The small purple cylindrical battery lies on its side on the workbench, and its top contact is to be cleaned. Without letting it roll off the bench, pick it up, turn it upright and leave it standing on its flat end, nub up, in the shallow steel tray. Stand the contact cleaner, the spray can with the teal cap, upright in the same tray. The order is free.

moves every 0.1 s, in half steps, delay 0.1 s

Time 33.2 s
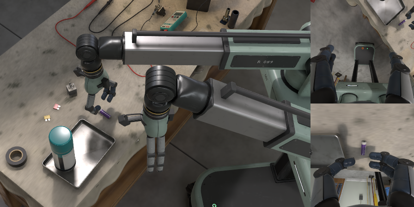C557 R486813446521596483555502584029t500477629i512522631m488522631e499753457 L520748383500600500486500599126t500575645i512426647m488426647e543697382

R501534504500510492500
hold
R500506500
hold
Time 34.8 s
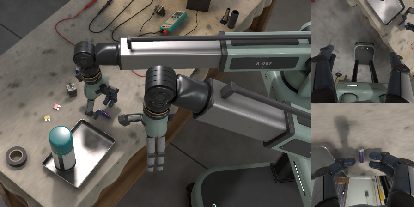C557 R487820446524596482559500581028t500477629i512522631m488522631e497760458 L520748383500600500486500599126t500575645i512426647m488426647e543697382

R500514500502500500500
R502512500
R502512500
R500510500
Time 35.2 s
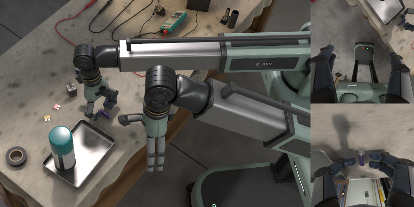C557 R487822446524596483559499580028t500477629i512522631m488522631e497762458 L520748383500600500486500599126t500575645i512426647m488426647e543697382

R500510500
R500508500
R502508500
R502508500
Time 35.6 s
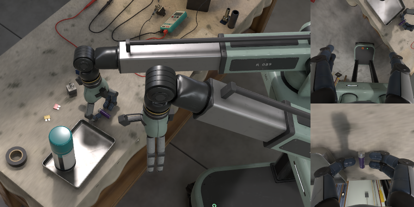C557 R487824446524596483559499581028t500477629i512522631m488522631e497763457 L520748383500600500486500599126t500575645i512426647m488426647e543697382

R502508500
R500498500
hold
hold
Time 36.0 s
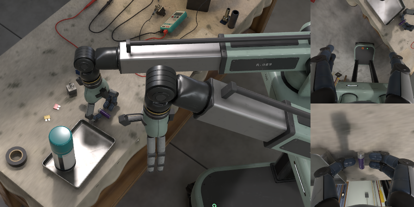C557 R487824446524596483559499580028t500477629i512522630m488522631e497763457 L520748383500600500486500599126t500575645i512426647m488426647e543698382

hold
hold
hold
hold
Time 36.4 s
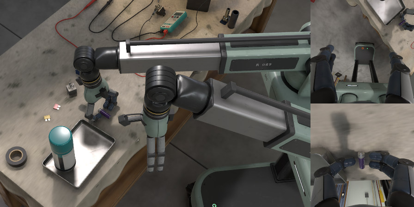C557 R487824446524596483559499580028t500477629i512522630m488522631e497763457 L520748383500600500486500599126t500575645i512426647m488426647e543697382

hold
hold
Ri500500501
hold
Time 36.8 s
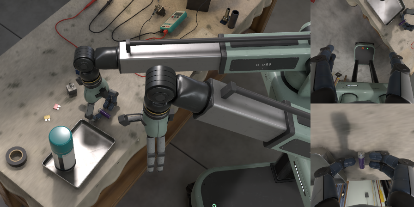C557 R487824446524596483559499580028t500477629i512522630m488522631e497763458 L520748383500600500486500599126t500575645i512426647m488426647e543697382

Rt500504500i500495500m500495500
Rt500504500
Rt500504500i500495500m500495500
Rt500503500i500495500m500494500
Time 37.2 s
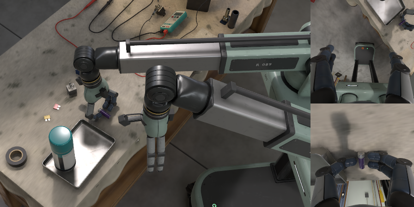C557 R487824446524596483559499580020t500481629i512518630m488518631e497763458 L520748383500600500486500599126t500575645i512426647m488426647e543697382

Rt500503500i500495500m500495500
Rt500503500i500495500m500495500
Rt500503500i500495500m500494500
Rt500504500i500495500m500494500
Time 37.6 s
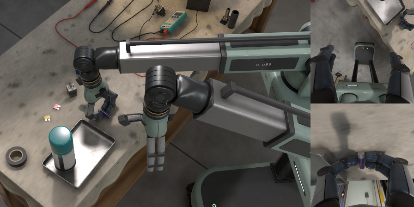C557 R487824446524596483559499581012t500484630i512512630m488512631e497763458 L520748383500600500486500599126t500575645i512426647m488426647e543697382

Rt500504500i500498501m500494500
Rt500500499i500499500m500499499
Rt500502498i500498499m500498498
Rt500503497i500497498m500497497
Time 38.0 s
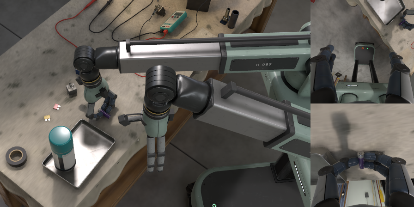C557 R487824446524596483559499581009t500484630i512511631m488510631e497763458 L520748383500600500486500599126t500575645i512426647m488426647e543697382

hold
Rt500505498i500496498m500496498
hold
hold
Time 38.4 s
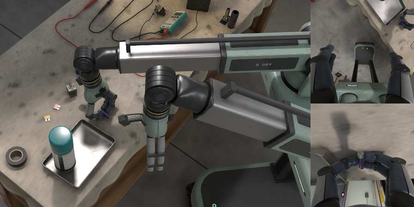C557 R487824446524596483559499581008t500485629i512511630m488510631e497763458 L520748383500600500486500599126t500575645i512426647m488426647e543697382

Rt500504498
hold
R502486500
R502472500500500502500
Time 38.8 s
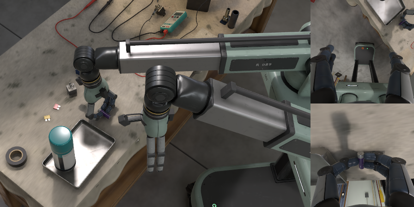C557 R487824446524596483559499581008t500485629i512511630m488510631e497763458 L520748383500600500486500599126t500575645i512426647m488426647e543697382

R502458500499494513500
R503448497499484525500
R503442495499476541500
R502438491499468551500
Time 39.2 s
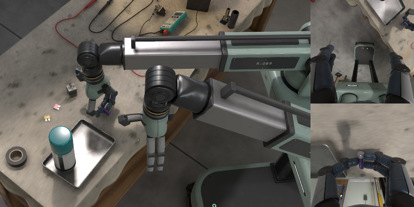C557 R487817446514598484554506584008t500485629i512511630m488510631e503756457 L520748383500600500486500599126t500575645i512426647m488426647e543697382

R498438484501466557500
R494442475500462562500
R490450465500462562500
R486460458500462564500
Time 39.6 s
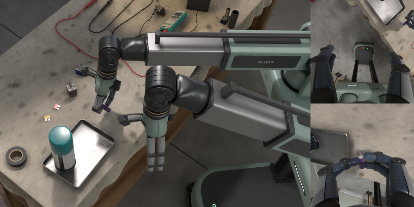C557 R485808442485597483530522593008t500485629i512511630m488510631e520748455 L520748383500600500486500599126t500575645i512426647m488426647e543697382

R483470451500464564500
R480480447500464564500
R478490446500462562500
R477496444500462562500
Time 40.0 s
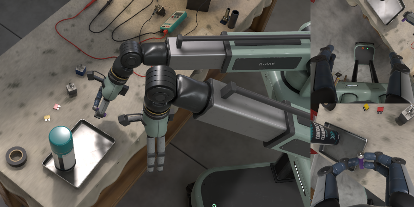C557 R481804434456587475501528596008t500485629i512511630m488510631e533750452 L520748383500600500486500599126t500575645i512426647m488426647e543697382

R477500444498462564500
R477502444498462564500
R476504446498462564500
R476506446498464562500
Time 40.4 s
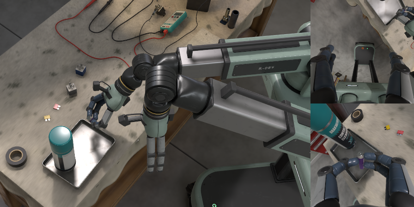C557 R477803424436567462471524592008t500485629i512511630m488510631e541760450 L520748383500600500486500599126t500575645i512426647m488426647e543697382

R476508446498464562500
R474512448499466560500
R476518456500468555500
R480524464499472551500
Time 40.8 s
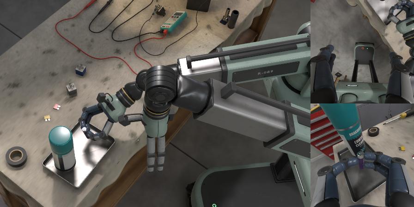C557 R473805415427543447447512584008t500485629i512510630m488510631e542773450 L520748383500600500486500599126t500575645i512426647m488426647e543697382

R484532473500480537500
R488538482499488525500
R493530489
R499518494
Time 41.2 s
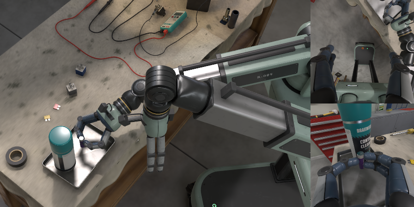C557 R471811411426530440438502578008t500485629i512510630m488510631e540784450 L520748383500600500486500599126t500575645i512426647m488426647e543697382

hold
hold
hold
hold
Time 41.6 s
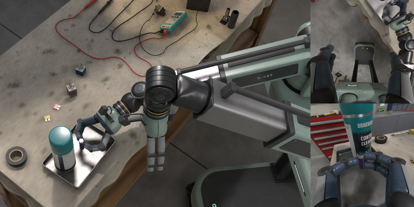C557 R471811411426530440438502578008t500485630i512510630m488510631e540785450 L520748383500600500486500599126t500575645i512426647m488426647e543697382

hold
hold
hold
hold
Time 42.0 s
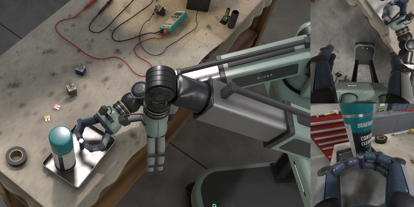C557 R471811411426530440438502578008t500485630i512510630m488510631e540785450 L520748383500600500486500599126t500575645i512426647m488426647e543697382

hold
hold
hold
hold
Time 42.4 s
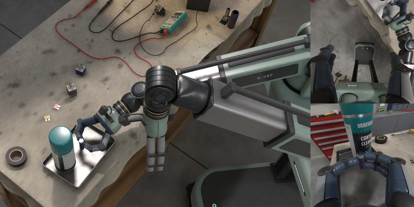C557 R471811411426530440438502578008t500485630i512510630m488510631e540785450 L520748383500600500486500599126t500575645i512426647m488426647e543697382

hold
hold
hold
hold
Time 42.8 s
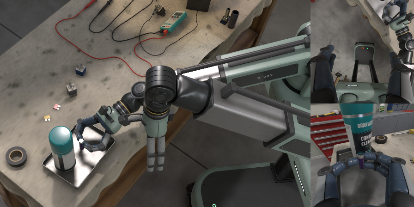C557 R471811411426530440438502578008t500485630i512510630m488510631e540785450 L520748383500600500486500599126t500575645i512426647m488426647e543697382

hold
hold
hold
hold
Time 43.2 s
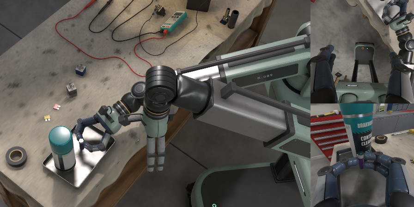C557 R471811411426530440438502578008t500485630i512510630m488510631e540785450 L520748383500600500486500599126t500575645i512426647m488426647e543697382

hold
hold
hold
hold
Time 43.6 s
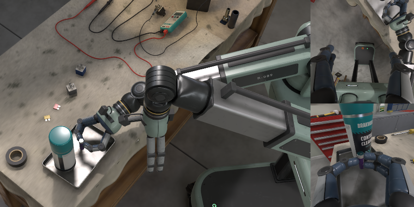C557 R471811411426530440438502578008t500485630i512510630m488510631e540785450 L520748383500600500486500599126t500575645i512426647m488426647e543697382

hold
hold
hold
hold
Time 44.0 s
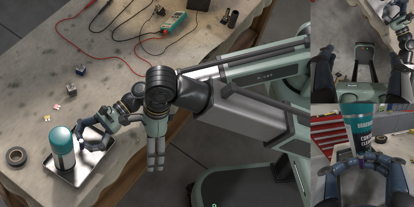C557 R471811411426530440438502578008t500485630i512510630m488510631e540785450 L520748383500600500486500599126t500575645i512426647m488426647e543697382

hold
hold
hold
hold
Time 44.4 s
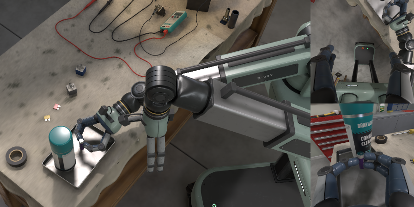C557 R471811411426530440438502578008t500485630i512510630m488510631e540785450 L520748383500600500486500599126t500575645i512426647m488426647e543697382

hold
hold
hold
hold
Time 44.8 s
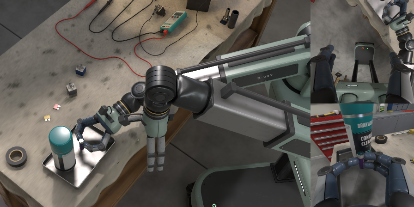C557 R471811411426530440438502578008t500485630i512510630m488510631e540785450 L520748383500600500486500599126t500575645i512426647m488426647e543697382

hold
R500500500
R498504500
R498508500
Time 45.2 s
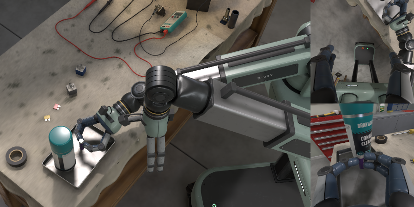C557 R471811411426530440438502578008t500485630i512510630m488510631e540785450 L520748383500600500486500599126t500575645i512426647m488426647e543697382

R498510500
R498510500
R498510500
R500512502
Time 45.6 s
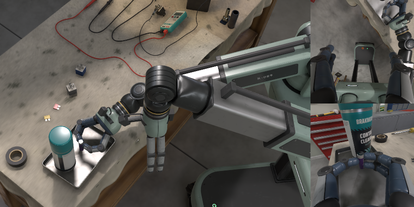C557 R470813411426530440438502578008t500485630i512510630m488510631e539787450 L520748383500600500486500599126t500575645i512426647m488426647e543697382

R500512502
R500512500
R500512500
R502510500
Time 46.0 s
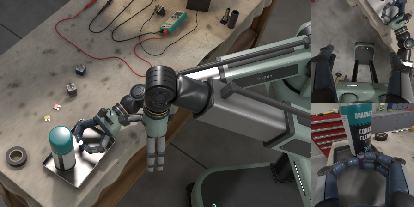C557 R470816411426530440438502578008t500485630i512510630m488510631e539789450 L520748383500600500486500599126t500575645i512426647m488426647e543697382

R502508500
hold
R500504500
R500504500
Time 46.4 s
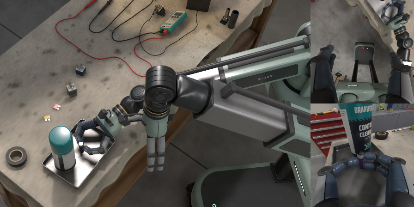C557 R470817411426530440438502578008t500485630i512510630m488510631e539790450 L520748383500600500486500599126t500575645i512426647m488426647e543697382

R500504500
R500504500
R500498500
hold
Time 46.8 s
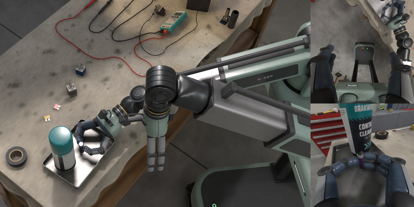C557 R470817411426530440438502578008t500485630i512510630m488510631e539790450 L520748383500600500486500599126t500575645i512426647m488426647e543697382

hold
hold
hold
hold
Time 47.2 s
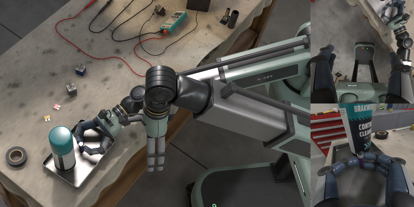C557 R470817411426530440438502578008t500485630i512510630m488510631e539790450 L520748383500600500486500599126t500575645i512426647m488426647e543697382

Rt500503499
Rt500502499i500498499m500498499
Rt500499500i500501500m500501500
Rt500497500i500503500m500503500
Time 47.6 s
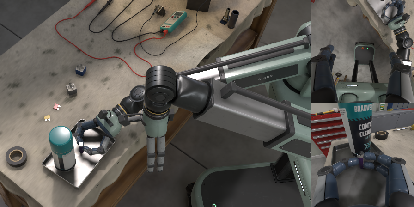C557 R470817411426530440438502578009t500484630i512511630m488510631e539790450 L520748383500600500486500599126t500575645i512426647m488426647e543697382

Rt500495500i500505500m500505500
Rt500487501i500514500m500515500
Rt500491500
hold
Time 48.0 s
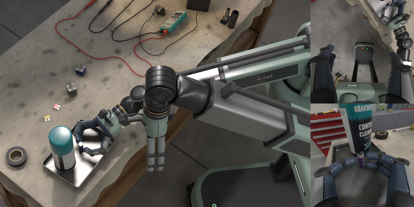C557 R470817411426530440438502578029t500474630i512521631m488521631e539790450 L520748383500600500486500599126t500575645i512426647m488426647e543697382

Ri500504500
hold
Rt500501500
Rt500501500
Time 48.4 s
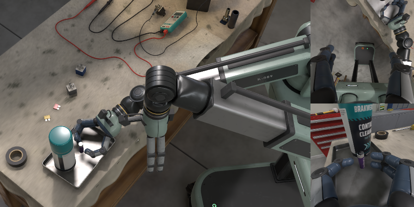C557 R470817411426530440438502578035t500473630i512525631m488525631e539790450 L520748383500600500486500599126t500575645i512426647m488426647e543697382

hold
R508494506
R520486514
R532470526
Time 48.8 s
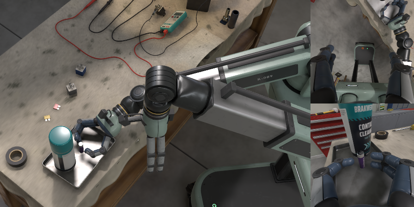C557 R471817412426530440438502578034t500474630i512525631m488525631e540789451 L520748383500600500486500599126t500575645i512426647m488426647e543697382

R544454533
R545432535
R542416532
R534408525
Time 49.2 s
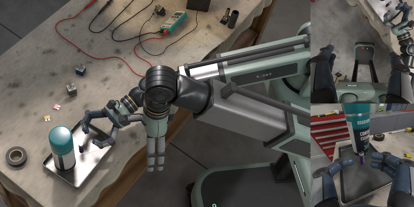C557 R478807417426530440438502578034t500474630i512525631m488525631e547781456 L520748383500600500486500599126t500575645i512426647m488426647e543697382

R527410519
R520422514
R515436511
R510456508
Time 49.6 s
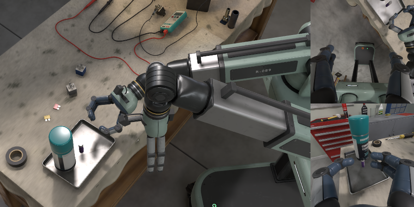C557 R482794420426530440438502578034t500474630i512525631m488525631e552770458 L520748383500600500486500599126t500575645i512426647m488426647e543697382

hold
hold
R500496500
hold
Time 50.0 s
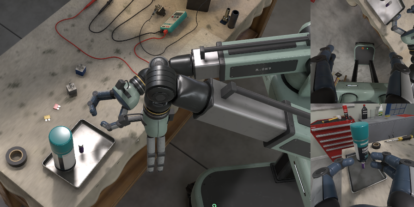C557 R482791421426530440438502578034t500474630i512525631m488525631e553768459 L520748383500600500486500599126t500575645i512426647m488426647e543697382

hold
hold
hold
hold
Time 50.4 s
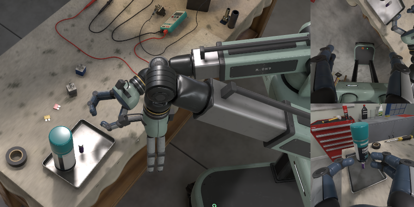C557 R482791421426530440438502578034t500474630i512525631m488525631e553768459 L520748383500600500486500599126t500575645i512426647m488426647e543697382

R500500498
hold
hold
R500498500
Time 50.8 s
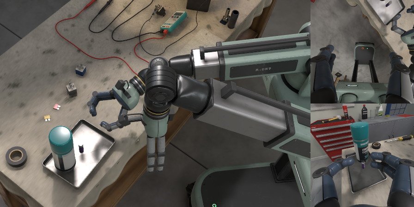C557 R482791420426530440438502578034t500474630i512525631m488525631e552768458 L520748383500600500486500599126t500575645i512426647m488426647e543697382

hold
hold
hold
hold
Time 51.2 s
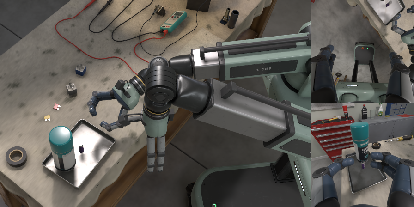C557 R482791420426530440438502578034t500474630i512525631m488525631e552768458 L520748383500600500486500599126t500575645i512426647m488426647e543697382

hold
hold
hold
hold
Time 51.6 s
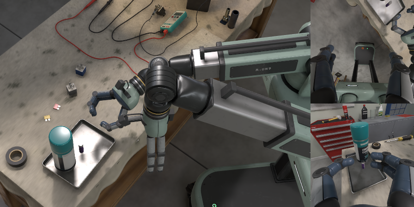C557 R482791420426530440438502578034t500474630i512525631m488525631e552768458 L520748383500600500486500599126t500575645i512426647m488426647e543697382

done
